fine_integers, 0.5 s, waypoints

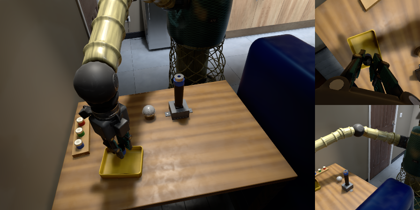R 958 -573 101, -1 0 -100, -71 71 0, 23. Camera 1285 -481 546, -73 7 -68, 16 99 -7
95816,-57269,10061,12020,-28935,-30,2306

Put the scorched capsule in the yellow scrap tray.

95896,-57677,5148,12021,-28937,-43,1343
